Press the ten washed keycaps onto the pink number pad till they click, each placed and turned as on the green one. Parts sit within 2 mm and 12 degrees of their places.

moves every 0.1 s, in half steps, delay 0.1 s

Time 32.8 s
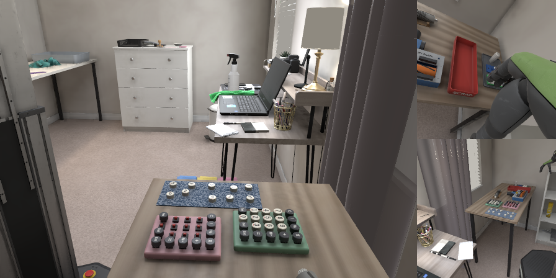C522 R424541275500600500589500455096t515488623i521606624m504606625r487607622e359435295

hold
Rm500498500
Ri498500500m500481499r500489501
Ri496500500m500456485r500458494
Ri495500500m502445462r502437467
Rm502459456r503450448
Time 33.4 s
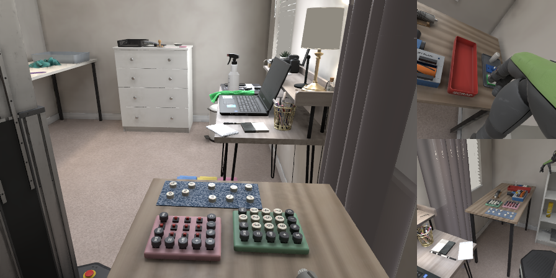C522 R424541275500600500589500455080t515488623i517606624m504561609r488562613e359435295

Ri498500500m502483469r502478458
Rr501496480
Rm500499494r500499493
Rm500500496r500500495
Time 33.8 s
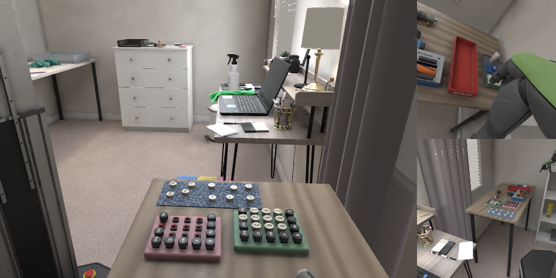C522 R424541275500600500589500455072t515488623i515605624m506544577r490539570e359435295

Rr500501496 B500500502
B500500506
B500500512
B500500518
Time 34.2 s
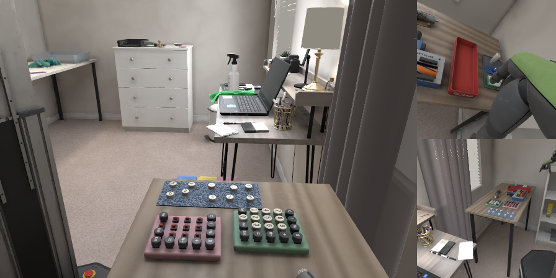C522 R426541276500600500590500456072t515488623i515605624m506544575r490540566e361435295

B500500524
R502500500 B500500529
B500500535
R502498502 B500500540
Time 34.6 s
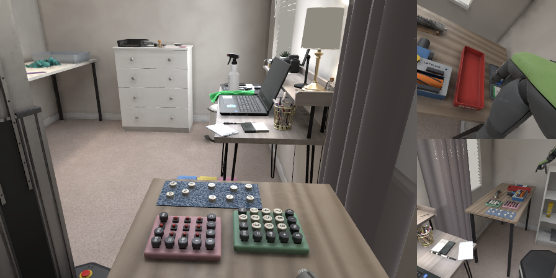C522 R438541280500600500593500464072t515488623i515605624m506544575r490540566e372435294

B500500546
B500500550
B500500555
B500500559
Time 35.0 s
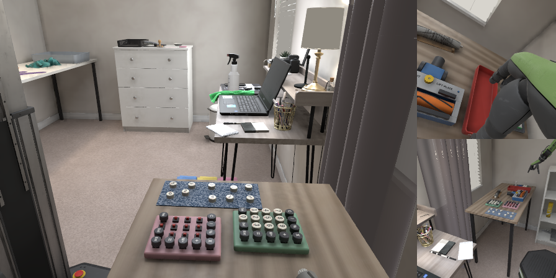C522 R459541291500600500598500478072t515488623i515605624m506544575r490540566e391435294

B500500563
B500500567
R502500502 B500500571
B500500575
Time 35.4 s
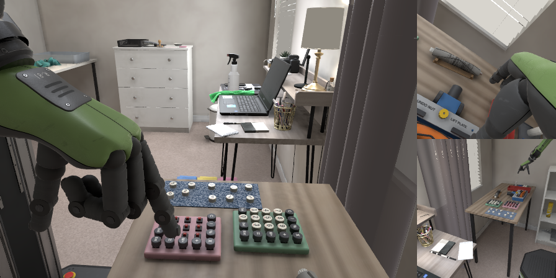C522 R484541310500600500600500498072t515488623i515605624m506544575r490540566e417435299

B500500577
B500500579
B500500582
R500498502 B500500584
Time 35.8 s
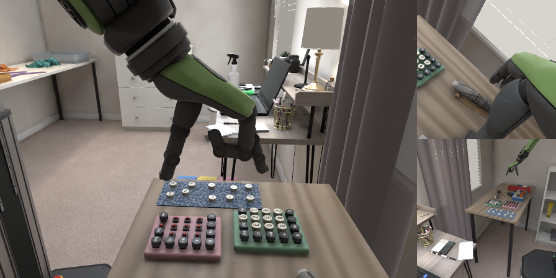C522 R505541334500600500598500519072t515488623i515605624m506544575r490540566e439435308

B500500585
B500500586
B500500587
B500500586
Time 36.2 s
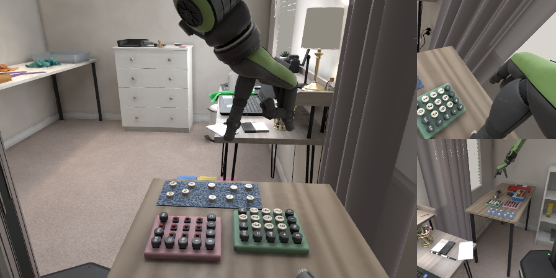C522 R524541369500600500590500543072t515488623i515606624m506544575r490540566e466435327

B500500586
B500500586
B500500585
B500500583
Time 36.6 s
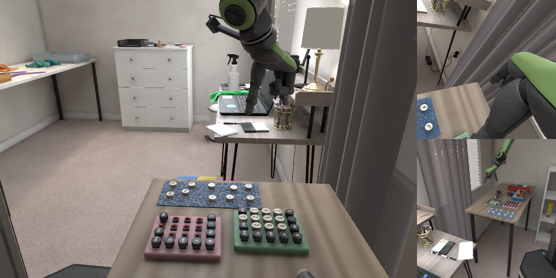C522 R534541414500600500574500567072t515488623i515606624m506544575r490540566e492434360

B500500581
B500500579
B500500577
B500500574
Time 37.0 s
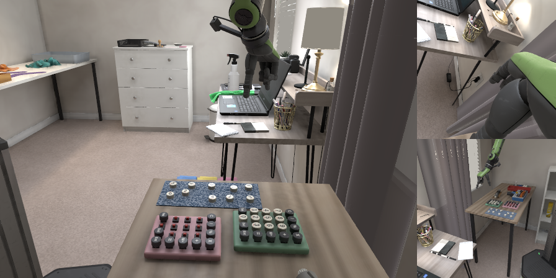C522 R532541451500600500556500583072t515488623i515606624m506544575r490540566e504434389

B500500570
R500500500 B500500565
R500500498 B500500562
B500500558
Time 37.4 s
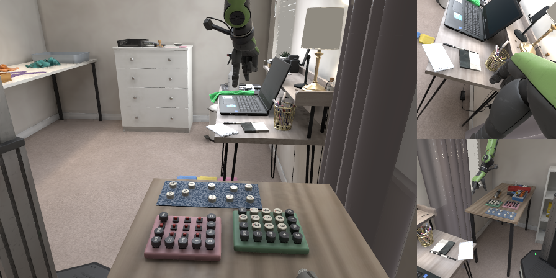C522 R523541481500600500538500592072t515488623i515606624m506544575r490540566e508435415

B500500554
B500500549
B500500544
B500500538
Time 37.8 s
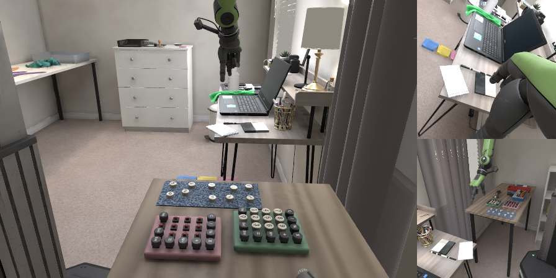C522 R513541502500600500524500597072t515488623i515606624m506544575r490540566e508435434

R500500498 B500500533
B500500527
B500500522
B500500516
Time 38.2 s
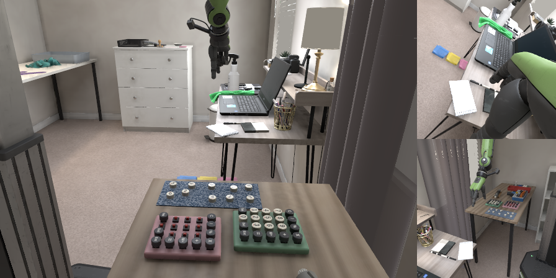C522 R506541513500600500515500599072t515488623i515606624m506544575r490540566e507435445

R500500498 B500500510
hold
hold
hold
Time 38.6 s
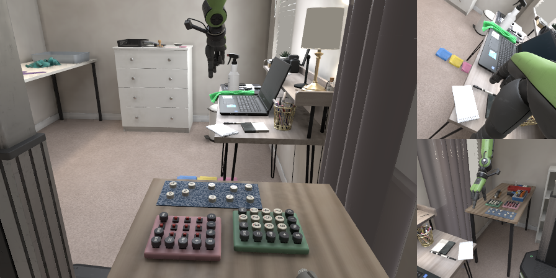C522 R504541515500600500514500599072t515488623i515606624m506544575r490540566e507435447

B502500500
B508500500
B517500500
B527500500
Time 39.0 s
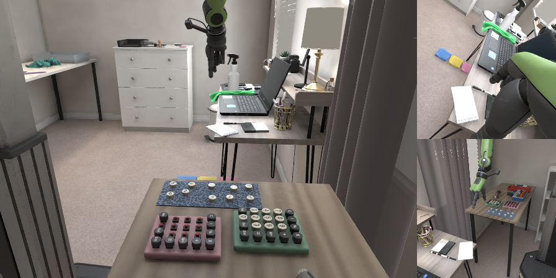C522 R505541517500600500514500599072t515488623i515606624m506544575r490540566e507435449

B537500500
B545500500
B552500500
B558500500
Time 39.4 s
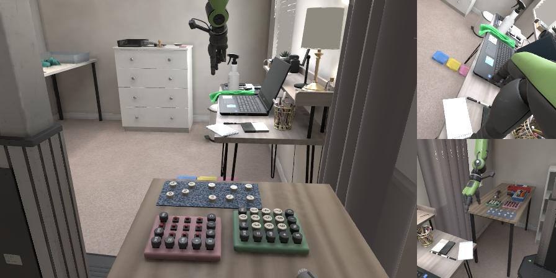C522 R507541534500600500514500599072t515488623i515606624m506544575r490540566e509435463

B563500500
B566500500
B568500500
B569500500
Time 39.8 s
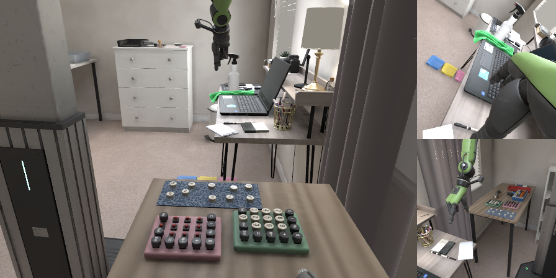C522 R511541565500600500514500599072t515488623i515606624m506544575r490540566e513435497

B569500499
B567500499
B563500500
B558500500
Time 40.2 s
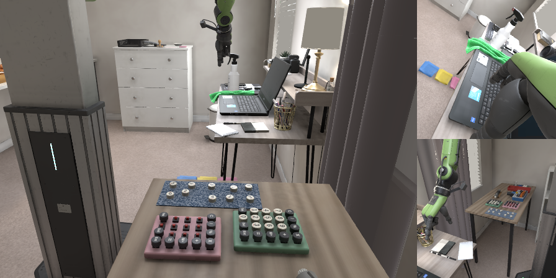C522 R515542590500600500514500599072t515488623i515606624m506544575r490540566e517435519

B552500500
B544500500
B536500500
B528500500
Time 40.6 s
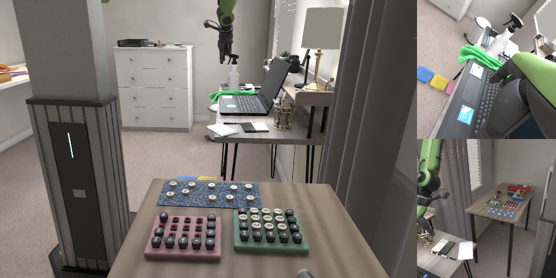C522 R518542612500600500514500599072t515488623i515606624m506544575r490540566e520435541

B518500500
B508500500
B501500497
B499500491
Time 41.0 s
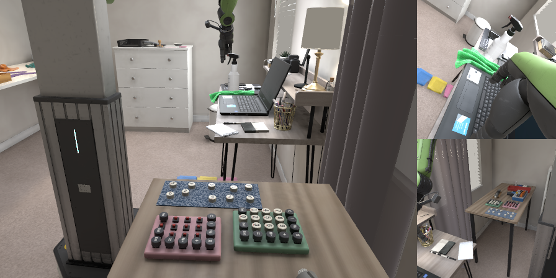C522 R519542618500600500514500599072t515488623i515606624m506544575r490540566e521435550

B500500482
B501500474
R502502502 B501500467
B501500461
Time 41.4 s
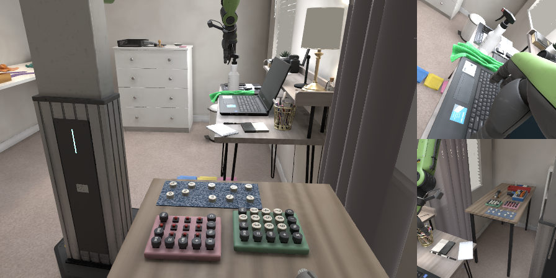C522 R525542609500600500521500598072t515488623i515606624m506544575r490540566e522435541

B502500454
R499500496 B502500447
R500500498 B501500441
B501500435
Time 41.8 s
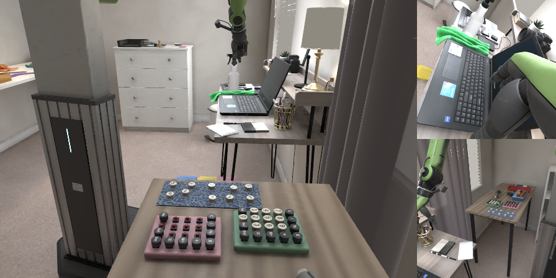C522 R536542587500600500536500593072t515488623i515606624m506544575r490540566e523435521

B502500431
B502500427
B502500424
B502500421
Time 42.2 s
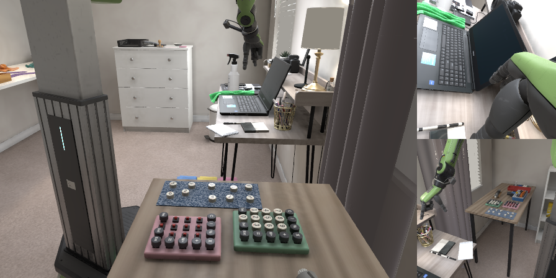C522 R546542560500600500553500585072t515488623i515606624m506544575r490540566e520435501

R498500498 B502500418
B502500416
B503500415
B503500415
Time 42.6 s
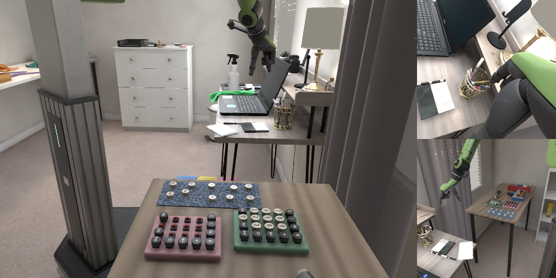C522 R549542517500600500574500567072t515488623i515606624m506544575r490540566e507435464

B502500416
B502500417
B502500420
B502500423
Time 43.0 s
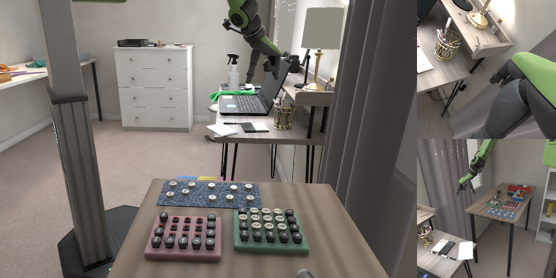C522 R542542480500600500588500547072t515488623i515606624m506544575r490540566e488435438

B502500427
B502500430
R502498502 B502500435
B502500440
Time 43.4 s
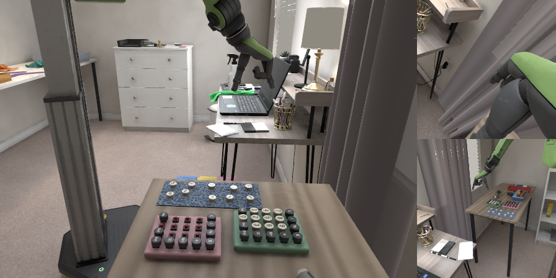C522 R529542450500600500596500527072t515488623i515606624m506544575r490540566e468435421

B502500447
R500500502 B501500453
B501500460
B501500467
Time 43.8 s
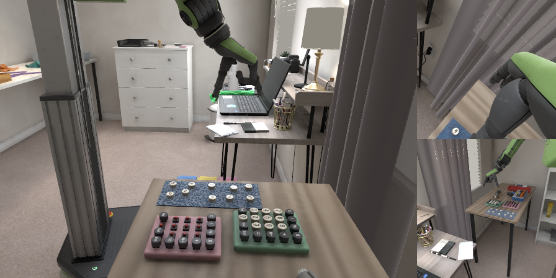C522 R518542433500600500599500514072t515488623i515606624m506544575r490540566e455435414

B501500474
R502500502 B500500482
R502498502 B500500490
R502498502
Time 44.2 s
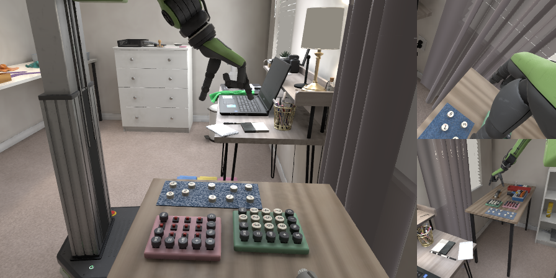C522 R511542425500600500600500507072t515488623i515606624m506544575r490540566e445435409

hold
hold
hold
hold
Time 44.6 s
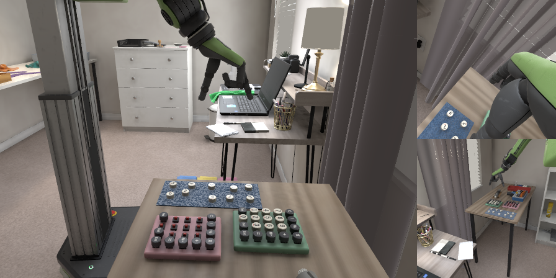C522 R511541425500600500600500507072t515488623i515606624m506544575r490540566e445435409

R484508507496500499500t500502501i500498501
R470516514490500498500t500510502i500490502
R457522517488500497500t500512501i500488501
R449522520488500499500t500513501i500489500
